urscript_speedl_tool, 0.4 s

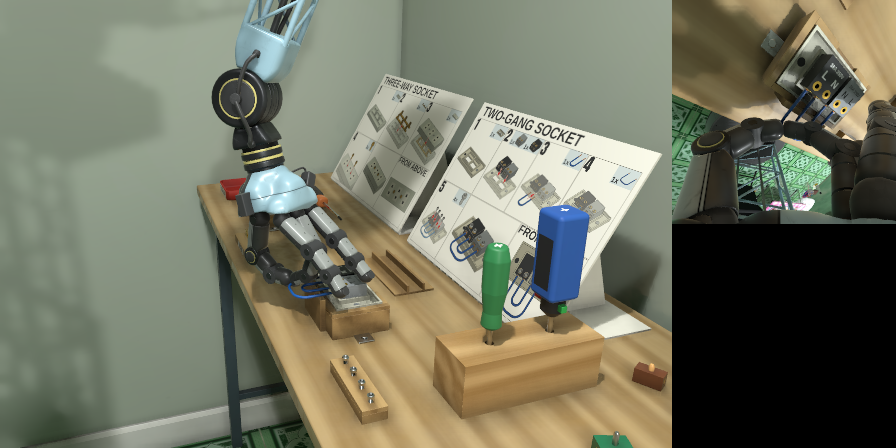R -64 405 834, 22 96 -17, 78 -28 -56, 0, tips 0 -12 158, 30 112 168, 0 7 160, -30 110 168. Camera 459, 0 35 94, 100 0 0

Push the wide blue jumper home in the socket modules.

speedl(in_tool([0.000, 0.000, -0.002, 0.00, 0.00, 0.00]), a=5)
rq_move(244)
set_thumb([0.000, -0.017, -0.002])
set_index([0.000, 0.019, -0.016])
set_middle([0.000, 0.022, 0.001])
set_ring([0.000, 0.020, -0.012])
